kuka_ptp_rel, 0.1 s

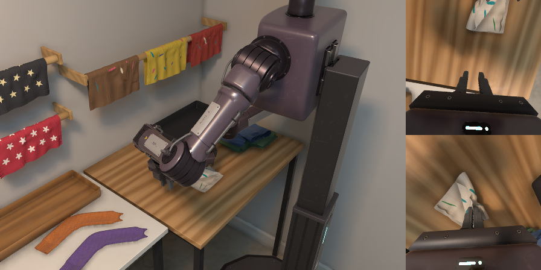R joints 8 11 -62 84 11 -77 4, 361 1 857, 22 -12 -97, 71 -66 24, 2. L joints 17 47 -46 94 -61 -30 14, 384 201 896, 5 -22 -97, -100 2 -5, 23. Torso joints 943. Base. Camera -287 1061 1822, 44 -72 -54, -84 -53 3

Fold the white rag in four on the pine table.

R: PTP_REL {A1 0.06, A2 0.29, A3 -0.20, A4 0.12, A5 -0.15, A6 0.32, A7 -0.22}
R: GRIP(0.0)
